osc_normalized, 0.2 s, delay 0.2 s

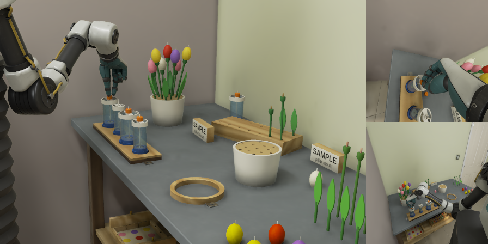R 494 -233 131, 1 0 -100, 97 25 1, 2, tips 15 38 124, 21 54 124, 3 58 126, -10 40 66, -21 39 60. Base. Camera -977 -1010 523, 90 32 -29, 34 -94 1

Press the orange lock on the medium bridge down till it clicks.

[0.004, 0.001, 0.042, 0.000, 0.000, 0.000, 0.37, 0.000, -0.060, -0.001, 0.009, 0.095, 0.006, 0.012, 0.051, -0.001, 0.000, 0.000, 0.000, 0.000, 0.000, 0.000, 0.000, 0.000, 0.000]
